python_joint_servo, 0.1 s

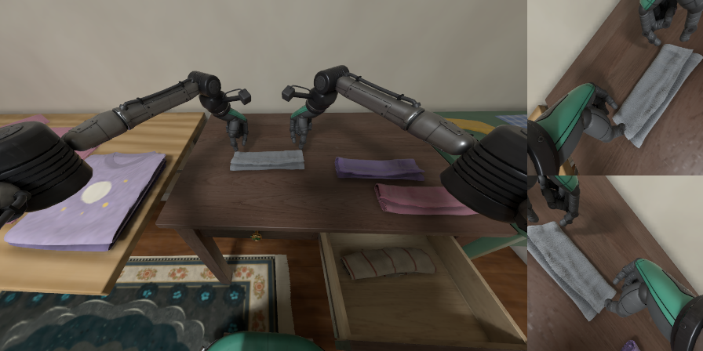R joints 97 19 -78 55 77 -69 15, 706 -98 836, -23 1 -97, 91 36 -22, 20, tips 15 22 125, 15 71 125, 6 43 74, -10 40 66, -22 39 59. L joints 98 27 -82 61 83 -66 13, 695 99 833, -24 0 -97, -90 37 22, 20, tips 15 -22 124, 15 -71 125, 6 -44 74, -10 -40 66, -21 -39 60. Torso joints 155. Base. Head 3 32. Camera 209 -19 1197, 69 6 -73, 5 -100 -3
right.servo_j([1.700, 0.339, -1.367, 0.958, 1.343, -1.207, 0.261])
right.gripper.move(0.020)
right.move_thumb(0.015, 0.022, 0.125)
right.move_index(0.015, 0.071, 0.125)
right.move_middle(0.006, 0.043, 0.074)
right.move_ring(-0.010, 0.040, 0.066)
right.move_little(-0.022, 0.039, 0.059)
left.servo_j([1.711, 0.475, -1.434, 1.065, 1.452, -1.153, 0.232])
left.gripper.move(0.020)
left.move_thumb(0.015, -0.022, 0.124)
left.move_index(0.015, -0.071, 0.125)
left.move_middle(0.006, -0.044, 0.074)
left.move_ring(-0.010, -0.040, 0.066)
left.move_little(-0.021, -0.039, 0.060)
torso.move(0.155)
base.move(0.000, 0.000, 0.000)
head.move(0.052, 0.557)

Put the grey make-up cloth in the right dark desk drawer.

right.servo_j([1.700, 0.310, -1.370, 0.924, 1.335, -1.199, 0.257])
right.move_thumb(0.015, 0.022, 0.124)
right.move_index(0.015, 0.072, 0.125)
right.move_little(-0.021, 0.039, 0.058)
left.servo_j([1.704, 0.454, -1.431, 1.034, 1.450, -1.137, 0.221])
left.move_little(-0.021, -0.039, 0.059)
